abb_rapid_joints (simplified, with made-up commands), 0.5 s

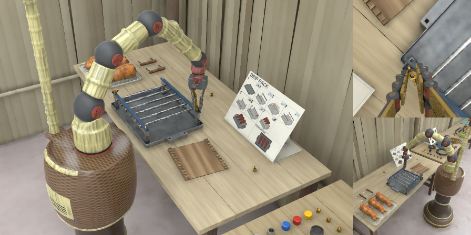R joints 5 33 29 77 -1 41 -31, 679 -59 130, 0 -1 -100, -45 89 -1, 15. Torso joints 282. Base. Camera -868 -1259 1462, 61 53 -58, 66 -75 0
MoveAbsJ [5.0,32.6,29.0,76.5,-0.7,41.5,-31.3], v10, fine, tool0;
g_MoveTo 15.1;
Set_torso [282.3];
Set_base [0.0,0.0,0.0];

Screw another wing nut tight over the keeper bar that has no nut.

MoveAbsJ [5.2,32.5,29.2,76.5,-0.1,41.4,35.5], v10, fine, tool0;
g_MoveTo 8.2;
Set_base [-0.1,-0.1,0.0];
